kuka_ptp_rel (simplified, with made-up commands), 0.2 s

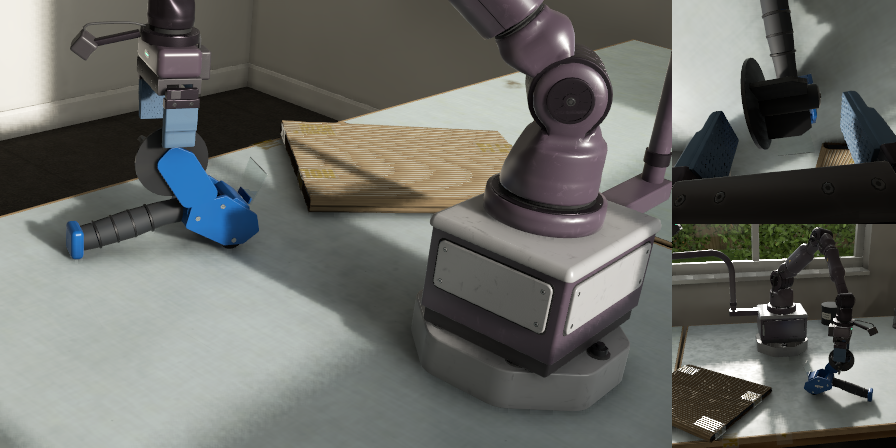R joints -33 44 -24 87 21 53 118, 451 138 909, 0 0 -100, 91 -42 0, 94. Camera -472 967 1346, 56 -72 -41, -76 -65 10

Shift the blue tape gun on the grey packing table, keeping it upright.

PTP_REL {A1 0.69, A2 2.05, A3 0.78, A4 0.43, A5 0.84, A6 -2.45, A7 -0.78}
